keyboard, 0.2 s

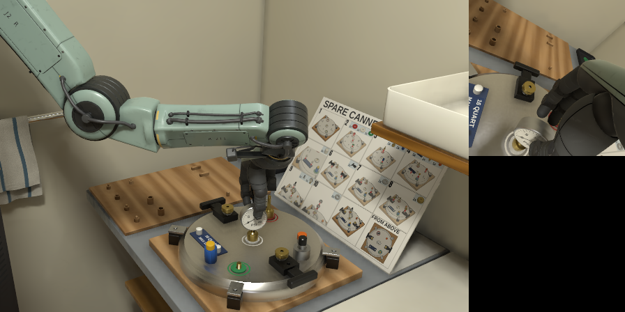R 58 552 976, 0 100 0, -20 0 98, 33, tips 20 30 149, 30 82 150, 9 82 150, -13 48 80. Base. Camera 696, 1 41 91, 100 -3 0

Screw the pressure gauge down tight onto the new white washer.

> f6 w1 q3
